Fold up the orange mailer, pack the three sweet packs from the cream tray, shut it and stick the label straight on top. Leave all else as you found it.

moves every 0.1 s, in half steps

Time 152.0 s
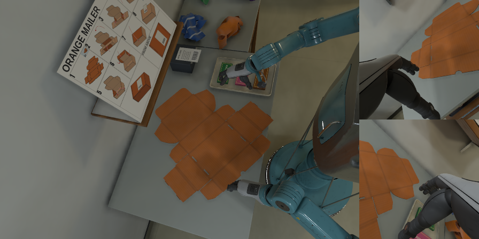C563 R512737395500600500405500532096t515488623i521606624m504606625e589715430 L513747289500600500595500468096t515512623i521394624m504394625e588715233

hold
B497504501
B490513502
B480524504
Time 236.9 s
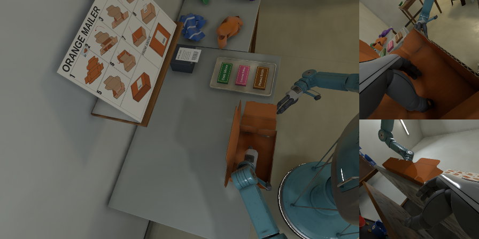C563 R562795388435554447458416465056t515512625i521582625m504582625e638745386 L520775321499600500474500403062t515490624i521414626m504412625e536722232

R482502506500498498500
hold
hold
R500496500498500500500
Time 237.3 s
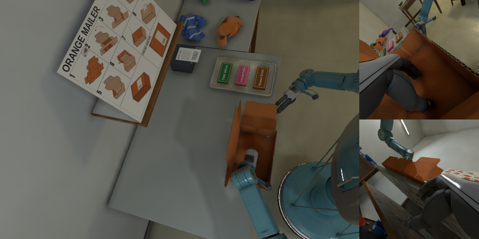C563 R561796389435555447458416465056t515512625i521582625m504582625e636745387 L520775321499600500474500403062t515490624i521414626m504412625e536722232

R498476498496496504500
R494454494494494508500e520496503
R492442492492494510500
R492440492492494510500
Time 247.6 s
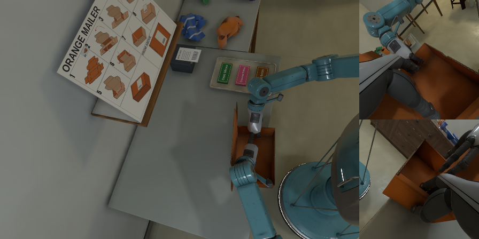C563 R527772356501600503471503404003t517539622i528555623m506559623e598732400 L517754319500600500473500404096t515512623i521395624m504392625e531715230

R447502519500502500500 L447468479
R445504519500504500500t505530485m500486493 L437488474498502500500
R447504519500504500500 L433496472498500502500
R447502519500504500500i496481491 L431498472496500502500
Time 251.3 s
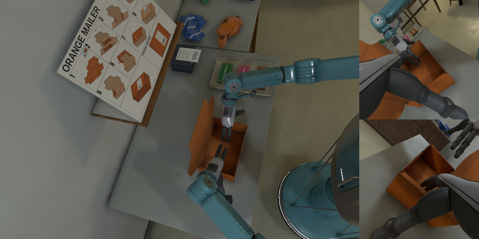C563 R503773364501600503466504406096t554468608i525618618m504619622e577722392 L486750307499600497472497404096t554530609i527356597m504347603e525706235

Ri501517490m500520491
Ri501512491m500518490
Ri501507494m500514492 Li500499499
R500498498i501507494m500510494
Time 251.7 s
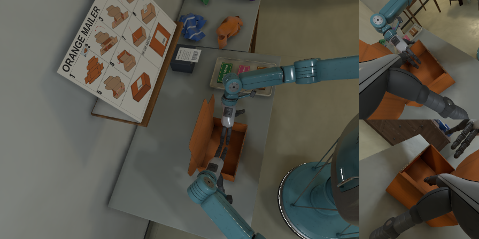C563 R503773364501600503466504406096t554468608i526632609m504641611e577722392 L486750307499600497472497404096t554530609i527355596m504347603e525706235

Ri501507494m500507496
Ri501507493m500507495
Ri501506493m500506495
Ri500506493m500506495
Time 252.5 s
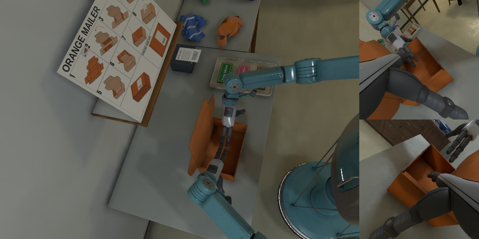C563 R504773365501600504466504406096t554468608i527643597m504653602e578722393 L486757307499600497470497405096t554530609i527355595m504347603e525707236

R510510508500498500500 L496578502500504500500
R510510508 L494578500500504500500
R510510508 L494578500500504500500
R508512506 L496566502500504502500
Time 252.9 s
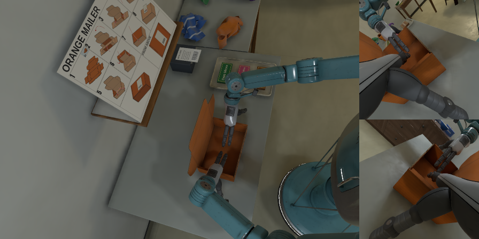C563 R506775367501600504467504406096t554468608i527643597m504653602e580723394 L485774307500600497467497406096t554530609i527355595m504347603e528713242

R504516504 L498542502
R500518502 L498524500
R500520500 L500518500
R500520500 L500518500
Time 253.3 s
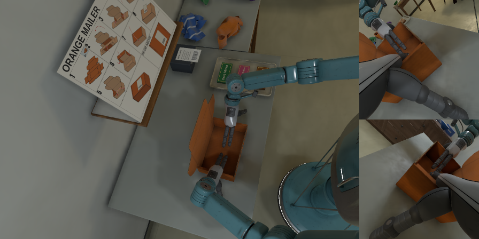C563 R506778367501600503467503406096t554468608i527643597m504653602e580724393 L485779307499600497467497406096t554530609i527355595m504347603e529714245

R502524500 L500522498
R502532502 L500528498
R502538502 L500536496
R502534508 L500540494
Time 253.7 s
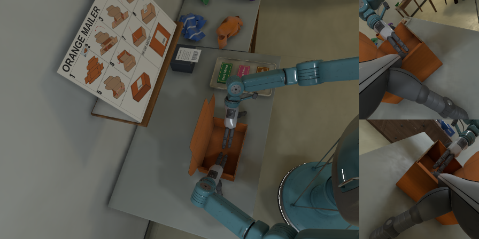C563 R505780366500600503467503406096t554468608i527643597m504653602e579724392 L485779308498600499467499406096t554530609i527355595m504347603e529714247

R504530508
hold
Li500501501
hold
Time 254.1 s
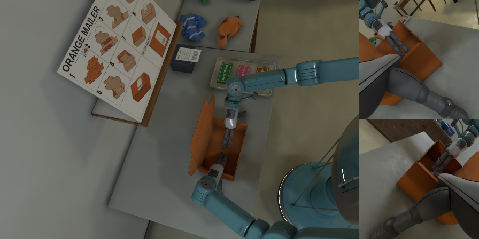C563 R505780366500600503467503406096t554468608i527643597m504653602e579724391 L485780309498600498467497406096t554530609i527356596m504347603e529715248

R506530510 L496530486i500501501
R506536510 L496534486
L496536486
R506536510
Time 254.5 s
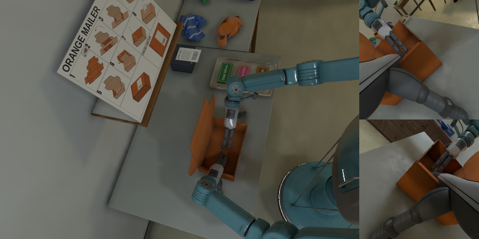C563 R505780365500600503467503406096t554468608i527643597m504653602e579724391 L485780309498600498467497406096t554530609i527356597m504347603e529715248

hold
hold
R506494512t467519515i495477518m500453523 L498494484t467483514i496534524m500540521e495494476
R506452512t461530517i495471523m500445524 L498454484t461471516i494555529m500557522e489484456
R504414510t468528512i496474518m500451518 L496418488i495550522m500554518e485472456
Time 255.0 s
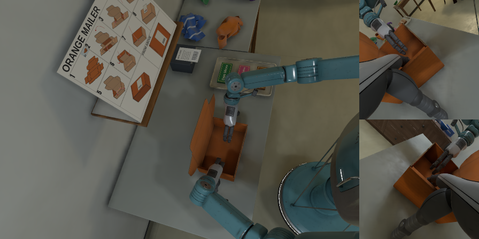C563 R506774367501600504467504406096t522488623i522621616m504610624e580724394 L484774307498600497467496406096t522512623i522397623m504389624e528713244

R506400502t488518504i498482511m500476505 L502404496t487483503i498530506
R500394500t497509501i499485507m500491500 L502396502t497489501i500515501m500510500
R502402504t500483494i500486505m500490500 L500402498500498498500t499494499i500505500m500510500
R513416518498514500500t500485497i500487503m500490500 L496408484500488494500t500495499i500505500m500512500
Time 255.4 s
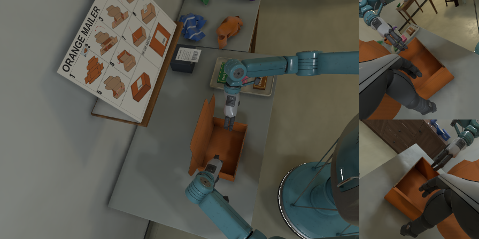C563 R506752368501600504466504406090t515492623i521601625m504592625e579718399 L485753307499600497468497405067t515496625i521417625m504410625e525706237

R527436539498530500500t500491499i500491501m500495500 L495418470502476488500t500493499m500512500
R536468555500542500500t500502502i500490500m500497500 L491440456502464484500t500491500m500505500
R542496565500550500500t500509502i500491500 L487464446502456482500t500501500
R546510569498554500500t500511502i500497500 L486478440505452480500t500492499i500507499m500504499
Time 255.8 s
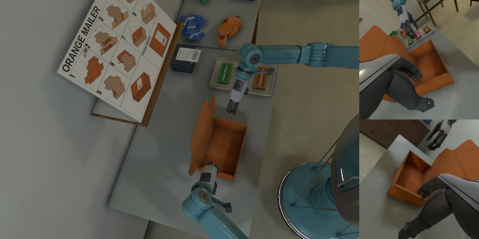C563 R514746380501600503437503422081t516492624i521589626m504588625e590720408 L483741297511599500496501400056t515491625i521420625m504418625e525703227

R546512569498554502500t500510501i500497500 L486478438505452480500t500499500i500501500m500503500e518492436
R546512569500552502500t500512500 L486478438505452478500t500496500e518488438
R546512569500554500500t500507501i500495500m500496500 L486478440505452480500
R546512569500554500500t500499500i500499500m500499500 L486482444505452480500
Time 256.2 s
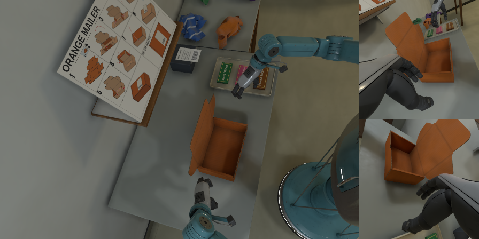C563 R524749395501600501412502453067t516504625i521586626m504586625e608723415 L481736284524597510531502405050t515487625i521421625m504421625e529701214

R546510569500554500500t500502500i500501500 L485484450505452480500i500499500
R548510569500554500500t500500499 L481488463506452482500
R548512569500554502500m500501500 L479492475510452486500
R546512569500554502500t499500500 L478496485510450486500
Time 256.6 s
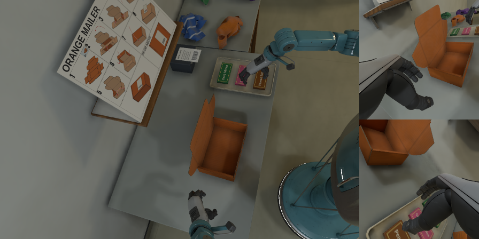C563 R534751410500600501400500491068t516504624i521587626m504587625e625723419 L477733277529592526563502422050t515486625i521421625m504421625e534700205

R546510569500554500500t500514500i500490500m500496500 L476500491512450488500
R546510567498554500500t500502500i500500499m500501500 L474502497512450488500
R544510563500550500500t500506500i500497500m500498500 L474504501512450488500
R529506541500532500500t500495500i500505500m500502500 L476502501512450490500
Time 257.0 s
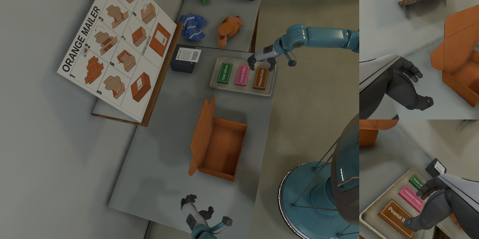C563 R544753423500600500404500528060t515510625i521584625m504586625e636722418 L471733278524587544587501451050t515486625i521421625m504421625e538701201

R510502514 L478502501512454490500
L486502502508472494500
hold
L500500500500498500500
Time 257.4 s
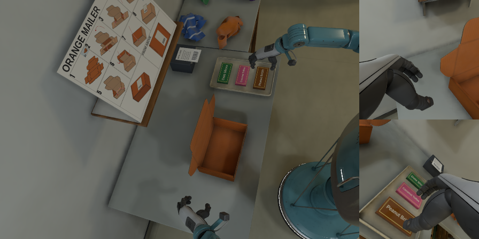C563 R544753424500600500405500530065t515507625i521587626m504587625e638723418 L469733278518584552594500467050t515486625i521421625m504421625e539702200

R500502500 L500500500
hold
hold
hold
R498538502i500499500m500499500
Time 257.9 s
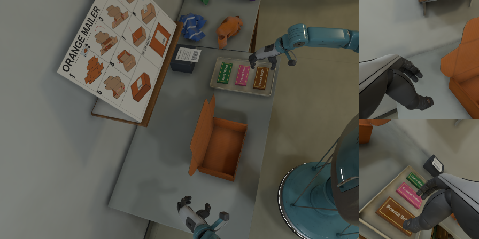C563 R544753424500600500405500530065t515507625i521587626m504587625e638723418 L469733278518584552594500467050t515486625i521421625m504421625e539702200

R496576502t500505500i500496500m500498500
R498586504t500500499i500499500m500499500
R498576502t500505500i500496500m500498500
R498560502t500498500i500502500m500501500
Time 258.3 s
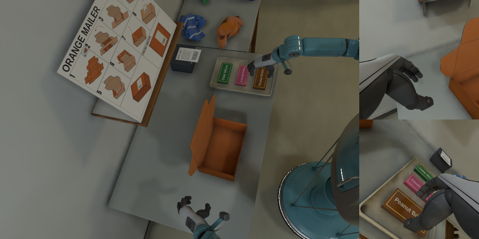C563 R543770425500600499405500530060t515510625i521584626m504585625e638727413 L469733278518584551594500467050t515486625i521421625m504421625e539702200

R500544500m500501500
R500524500
hold
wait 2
R500500500500498500500t500504500i500496500m500495500
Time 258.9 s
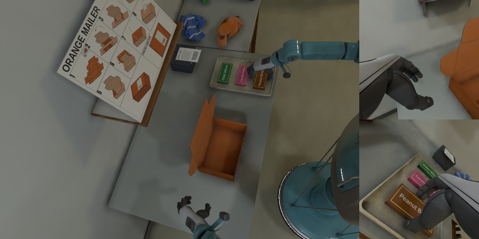C563 R543775425500600500405500530064t515507625i521586626m504586625e639729411 L469733278518584551594500467050t515486625i521421625m504421625e539702200

hold
Ri500495500m500495500
Rt500498500i500495500m500495500
Ri500495500m500495500
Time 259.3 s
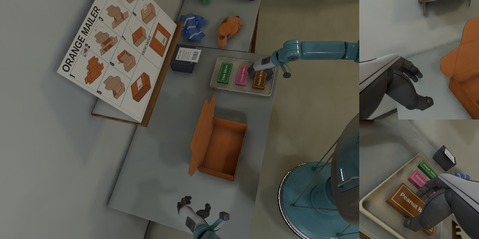C563 R543775425500600500404500529056t515510625i521581626m504580625e639729412 L469733278518584551594500467050t515486625i521421625m504421625e539702200

Ri500495500m500495500
Ri500495500m500495500
Ri500495500m500499500
Ri500499500
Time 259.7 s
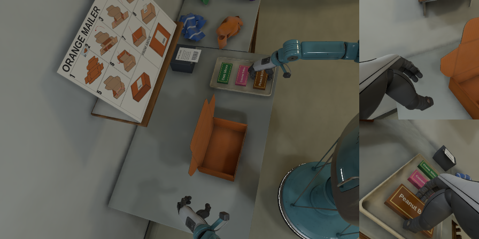C563 R543775425500600500404500529054t515506625i521575626m504576626e639729412 L469733278518584551594500467050t515486625i521421625m504421625e539702200

Rt500505500i500498500m500499500
Rt500510500i500496499m500497499
Rt500512500i500494499m500496499
hold
Rt501511499i500492499m500495499
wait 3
R500474500e500498502
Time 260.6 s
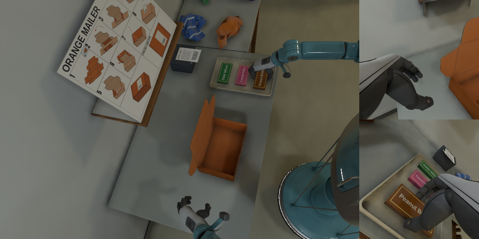C563 R543775425500600500404500529051t515508624i521574626m504575625e639729412 L469733278518584551594500467050t515486625i521421625m504421625e539702200

R500450498
R494436490
R487436478500502502500
R471446455502502504500
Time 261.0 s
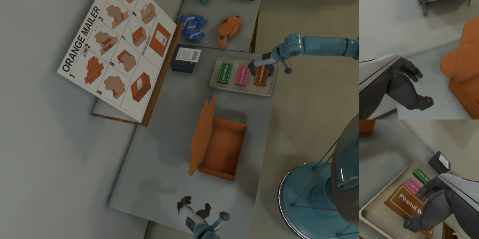C563 R542763422499600500404499530051t515508624i521574626m504575625e637727414 L469733278518584551594500467050t515486625i521421625m504421625e539702200

R456460433502502504500
R448468421502502504500
R446472416502502504500
R446474416502502506500
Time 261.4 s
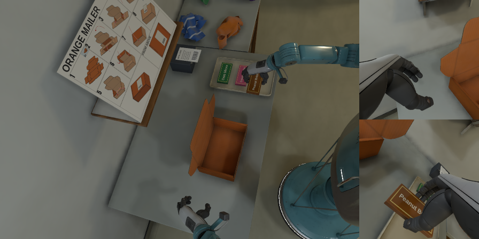C563 R532756407496600502405496531051t515508624i521574626m504575625e625732409 L469733278518584551594500467050t515486625i521421625m504421625e539702200

R446474416500502506500
R446476414500502506500
R446476414502502506500
R450480413
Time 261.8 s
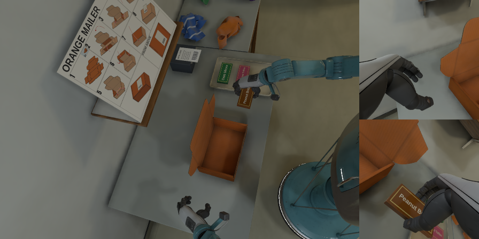C563 R520750389492600503406491533051t515508624i521574626m504575625e610736400 L469733278518584551594500467050t515486625i521421625m504421625e539702200

R452486411500500502500
R456494409
R459500407
R461502405
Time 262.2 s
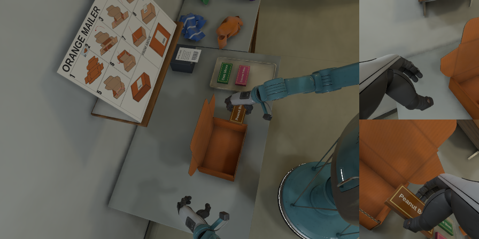C563 R511749369491600503406491533051t515508624i521574626m504575625e596738388 L469733278518584551594500467050t515486625i521421625m504421625e539702200

R463504405e443484460
R463506405498500498500e439470480
R463506407e441472466
R463506405498500498500e450480441
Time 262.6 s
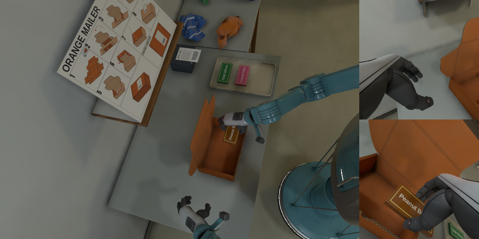C563 R503750349492600502406492533051t515508624i521574626m504575625e584733379 L469733278518584551594500467050t515486625i521421625m504421625e539702200

R466506411e458484433
R480502443
R493500480
hold
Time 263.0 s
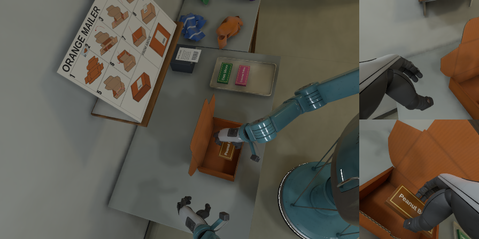C563 R498751336493600502406493533051t515508624i521574626m504575625e578731370 L469733278518584551594500467050t515486625i521421625m504421625e539702200

hold
R492530504498500496500
R486558506498500494500
R484572508498498492500
